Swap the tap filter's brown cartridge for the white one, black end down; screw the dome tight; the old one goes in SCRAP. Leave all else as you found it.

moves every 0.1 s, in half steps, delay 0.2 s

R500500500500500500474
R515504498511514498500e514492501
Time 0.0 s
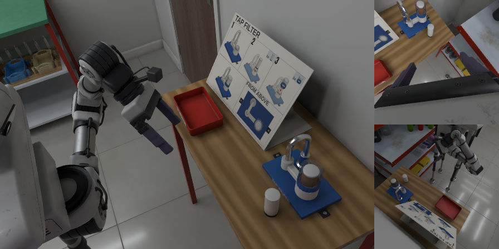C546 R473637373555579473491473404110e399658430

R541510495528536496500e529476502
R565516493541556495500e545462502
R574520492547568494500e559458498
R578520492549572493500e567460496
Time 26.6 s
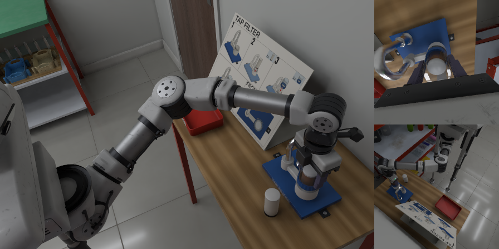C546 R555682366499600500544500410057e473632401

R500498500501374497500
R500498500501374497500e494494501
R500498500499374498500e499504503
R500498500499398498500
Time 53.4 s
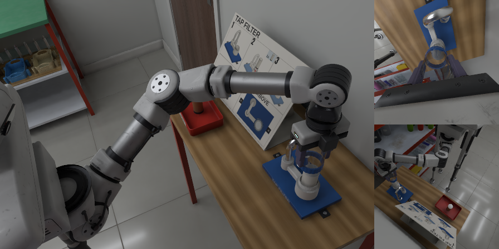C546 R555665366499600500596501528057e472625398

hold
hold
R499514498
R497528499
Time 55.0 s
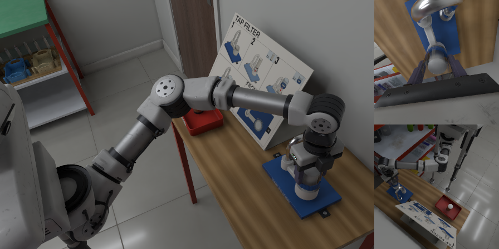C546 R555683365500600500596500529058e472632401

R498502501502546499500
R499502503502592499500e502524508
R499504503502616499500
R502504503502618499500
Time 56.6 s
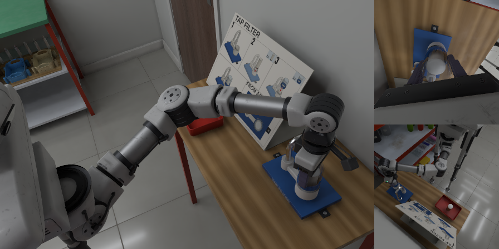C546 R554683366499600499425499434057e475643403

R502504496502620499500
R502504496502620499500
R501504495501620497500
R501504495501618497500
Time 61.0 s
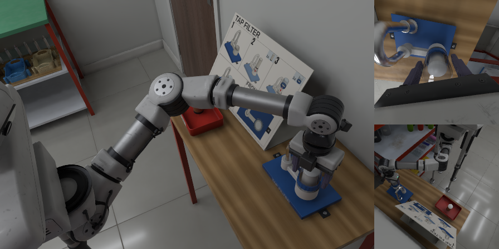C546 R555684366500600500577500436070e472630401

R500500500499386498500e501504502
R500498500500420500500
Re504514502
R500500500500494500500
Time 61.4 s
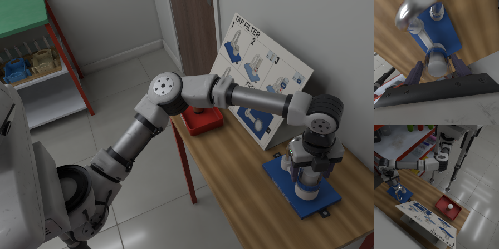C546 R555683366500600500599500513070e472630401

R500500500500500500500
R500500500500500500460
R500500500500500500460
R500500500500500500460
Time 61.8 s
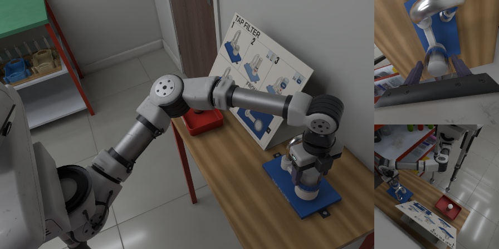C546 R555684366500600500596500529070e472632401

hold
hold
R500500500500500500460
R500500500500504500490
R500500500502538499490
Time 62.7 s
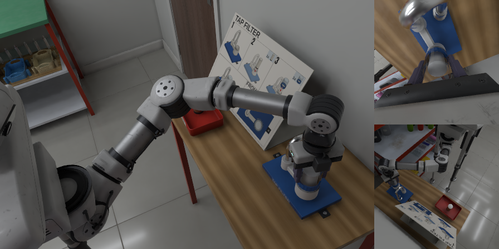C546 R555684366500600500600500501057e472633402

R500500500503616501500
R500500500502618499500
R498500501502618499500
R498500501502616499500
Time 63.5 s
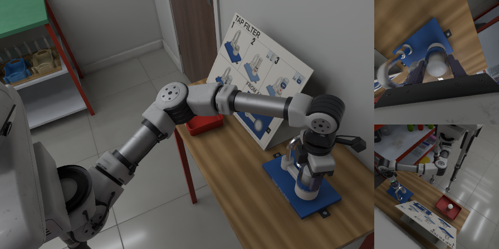C546 R555684366500600499492499400057e474640403

R499500503503616498500
R499500503503616498500
R499500503503616498500
R499500503503618498500e497492502
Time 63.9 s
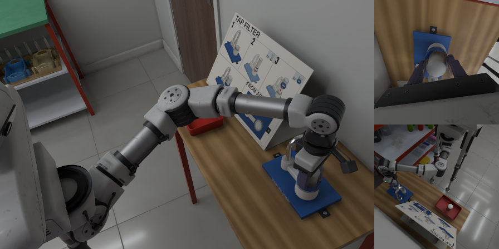C546 R555684366499600499421499439057e475643403

R499500503503618498500
R501500502501616497500
R501500502501616497500
R501500502501616497500
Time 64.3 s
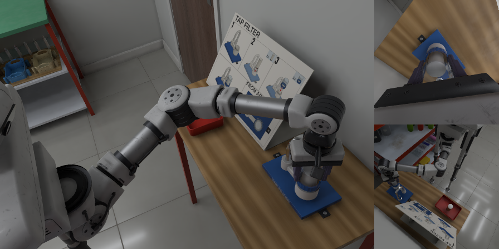C546 R555684366499600499402499519057e475643403

R501500502501616497500
R501500502501618497500e494482501
R501500502501614497500
R501500502501580497500
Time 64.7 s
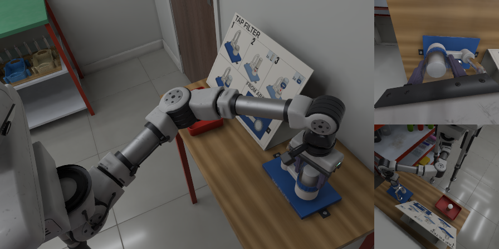C546 R554684366499600500447500585057e475645403

hold
R503500501501508497500
hold
hold
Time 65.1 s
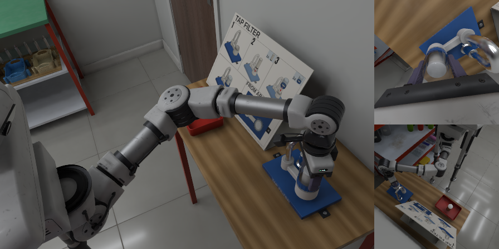C546 R554684366499600500501500600057e475643403

R503500501501498497514
hold
hold
hold
R500500500500498500500
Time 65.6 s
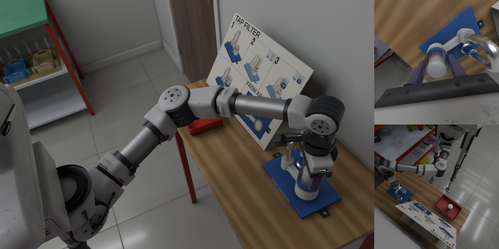C546 R554684366499600500502500600057e475643403

R500500500500462500500
R500500500499418498500
R500500500499390498500
R500500500499384498500
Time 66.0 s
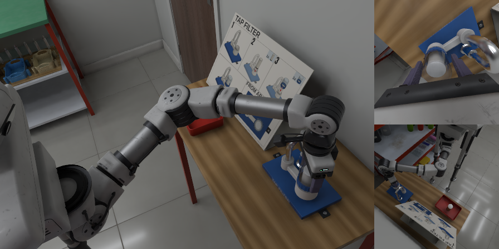C546 R555684366500600500492500600071e475643403

R500500500498384501500
R498500501498384501500
R500500500499382498500
R500500500499382498500
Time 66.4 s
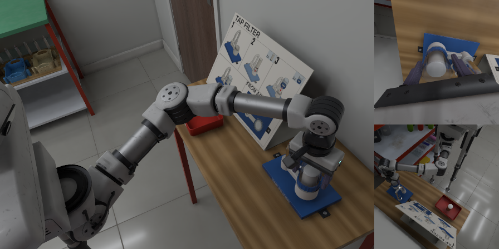C546 R555684366500600500423500564071e474640403

R500500500499384498500
R501500502500384500500
R500500500497384499500
R500500500497382499500
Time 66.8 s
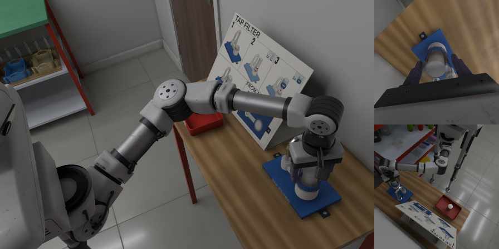C546 R555684366500600500401500485071e473637403

R498500501499382498500
R500500500500384500500
R500500500500384500500
R500500500499384498500e499494498
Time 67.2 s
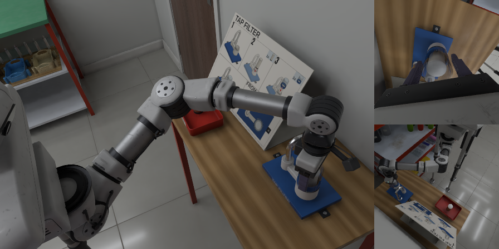C546 R555684366500600500445500416071e472633402

R500498500499384498500
R500500500497384499500e500500500
R500500500498382501500e503508501
R500502500500382500500
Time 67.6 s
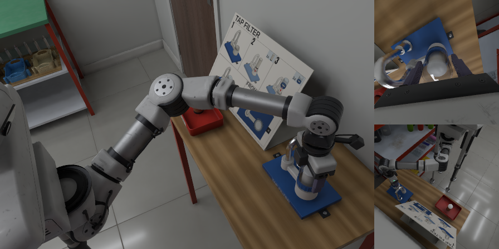C546 R555684366500600500524500403071e472631401

R500500500500384500500e500498500
R499498498499384498500e502506503
R500500500499384498500
R500502500500386500500
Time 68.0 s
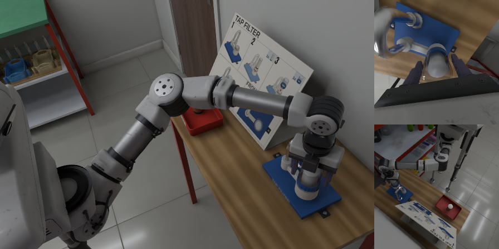C546 R555684366500600500588500453071e472631401

R500498500500420500500
R500500500500464500500
hold
hold
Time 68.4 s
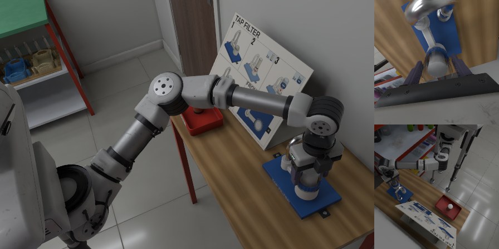C546 R555684366500600500597500525071e471629400

R500500500500502500460
R500500500500502500460
R500500500500500500460
hold
R500498500500500500460
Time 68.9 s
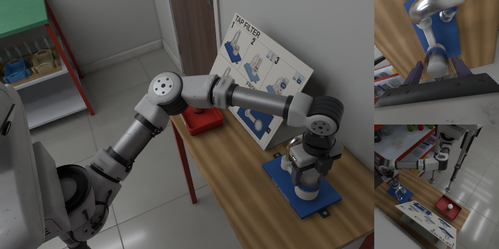C546 R555684366500600500596500528064e471629400

R500500500500500500490
R500500500500504500490
R500500500500538500490
R500500500500582500500
R500500500500608500500
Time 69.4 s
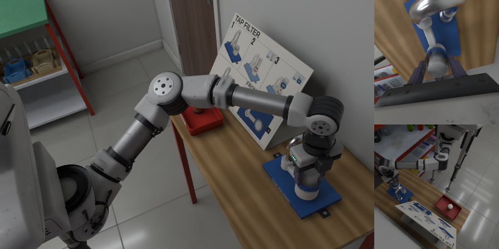C546 R555684366500600500596500528057e472629400

R500500500500616500500
R500500500501616502500
R500500500501616502500
R500500500503618501500
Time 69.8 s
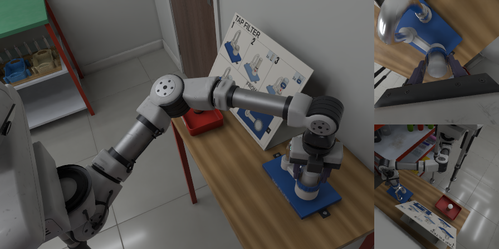C546 R555684366500600500592500461057e472633402

R498500501503618501500
R498500501503616501500
R498498501503616501500
R498498501503618501500
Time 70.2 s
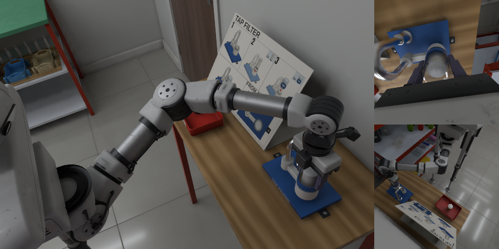C546 R555685366500600499533499406057e473637403

R498498501504618500500
R499498503503616498500
R499498503503616498500
R499498503503616498500
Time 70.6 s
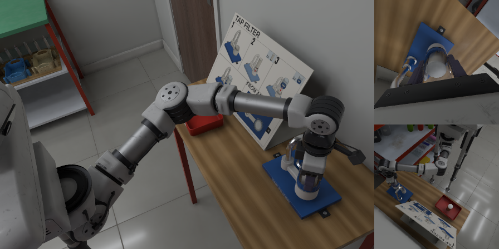C546 R555685366500600499452499412057e474640403

R499498503503618498500
R499498503503618498500
R501498502503616498500
R501498502502616496500
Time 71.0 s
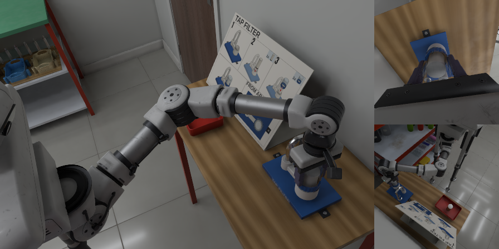C546 R555685366499600499403499477057e475643403

R501498502502616496500e497494502
R501498502502618496500
R502498503501618497500
R501498502501616497500
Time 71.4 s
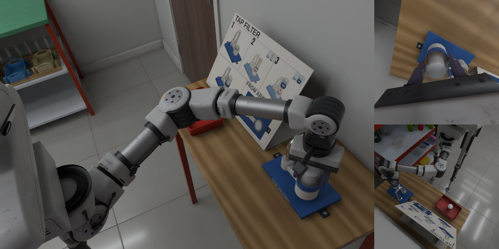C546 R554685366499600499417499556057e475644403

R501498502501612497500
R503498501501580497500
R503498501501536497500
hold
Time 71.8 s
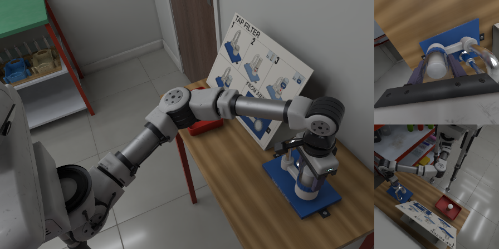C546 R554685366499600500486500599057e475645403

hold
R500500500500500500500
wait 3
R500500500500500500513
hold
hold
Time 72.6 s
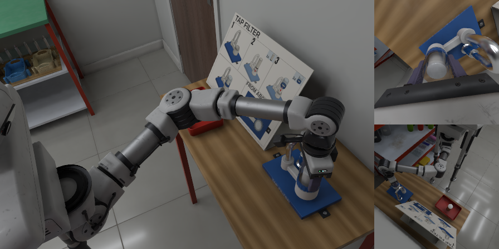C546 R554685366499600500502500600057e475646403

hold
hold
R502500499501470497500
R503498501501424497500
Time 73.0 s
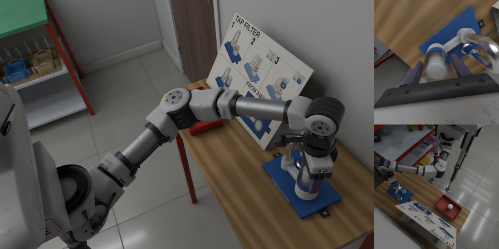C546 R554685366499600500502500600070e475646403

R501498502499394498500
R500500500497384499500
R500500500499384498500
R500500500500384500500
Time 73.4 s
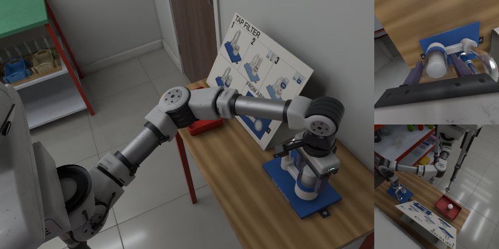C546 R555685366500600500459500591070e475644403

R500500500500382500500
R500500500497382499500
R500498500499384498500
R500500500499384498500
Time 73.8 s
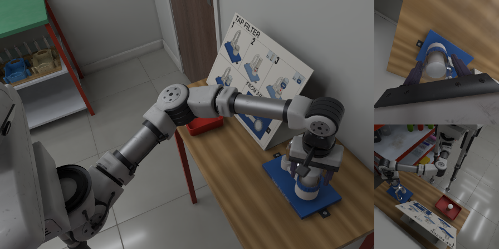C546 R555685366500600500405500531070e474642403

R500500500499384498500
R500500500497382499500
R498500501498382501500
R500500500500384500500e498488497
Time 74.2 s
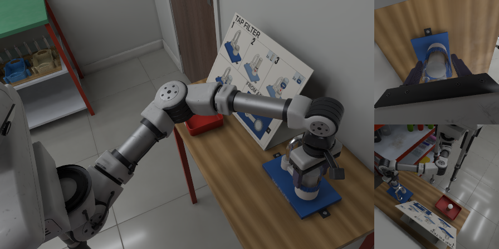C546 R555685366500600500413500450070e473638403

R500500500499384498500
R501500502499384498500
R501500502500382500500
R500500500500384500500
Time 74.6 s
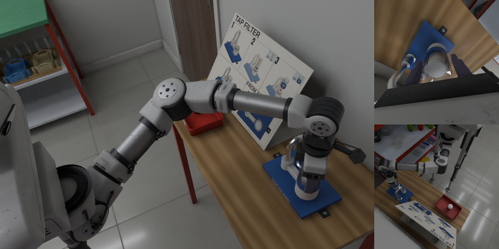C546 R555685366500600500479500402070e473636402

R500500500499384498500
R498500501499384498500
R500500500499382498500e500500500
R499500498498384501500e504512502
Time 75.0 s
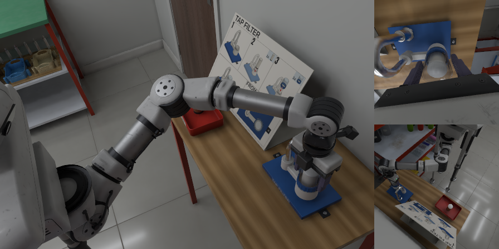C546 R555685366500600500558500419070e472631401

R500500500498412501500
R500498500500456500500
hold
hold
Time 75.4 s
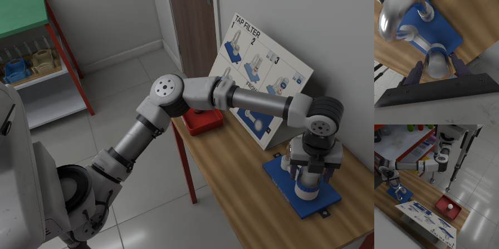C546 R555685366500600500598500482070e472631401

R501502502500502500460
R500500500500502500460
R500500500500500500460
R500500500500500500460
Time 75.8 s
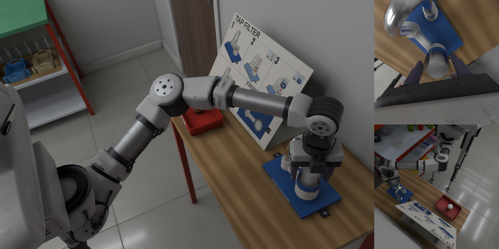C546 R555685366500600500599500487070e472631401

R500500500500500500490
R500500500500526500490
R500500500500568500490
R500500500500598500500
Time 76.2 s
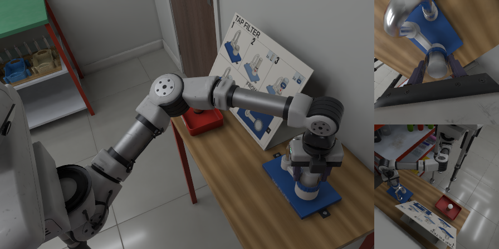C546 R555685366500600500599500487057e472631401

R500500500500606500500
R500500500501606502500
R500500500503608501500
R500500500503608501500
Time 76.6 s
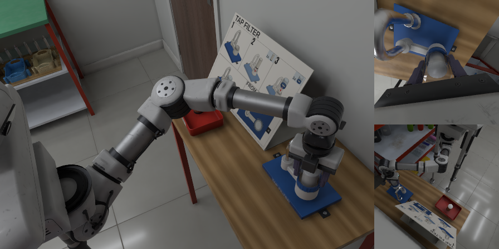C546 R555685366500600500575500434057e472634402

R498500501503606501500
R498500501503606501500
R498500501503608501500
R498500501503608501500
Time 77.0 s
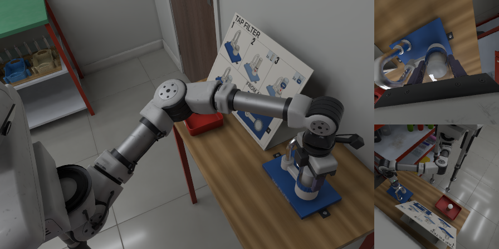C546 R555685366500600499508499400057e473638403

R498500501503608498500
R499500503503606498500
R499500503503606498500
R501500502503606498500
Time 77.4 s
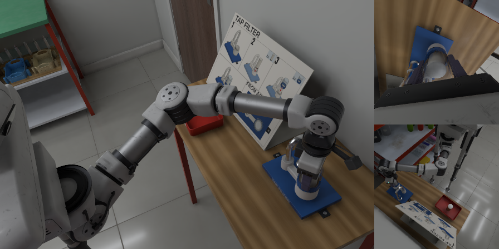C546 R555685366500600499436499423057e474641403

R501500502503608498500
R501500502503608498500
R501500502503608498500
R501500502502594496500
